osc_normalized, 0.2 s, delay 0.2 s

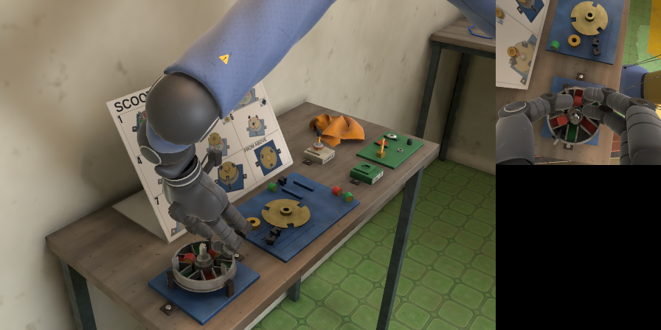R 652 144 80, 0 -37 -93, -100 -6 2, 14, tips 0 -20 159, 15 17 160, -15 17 160. Base. Camera 194 655 642, 52 -68 -51, -79 -61 1

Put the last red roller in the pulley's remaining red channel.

[-0.036, -0.290, -0.012, -0.052, 0.023, -0.013, 0.77, 0.000, 0.000, 0.000, 0.000, 0.000, 0.000, 0.000, 0.000, 0.000, 0.000, 0.000, 0.000]
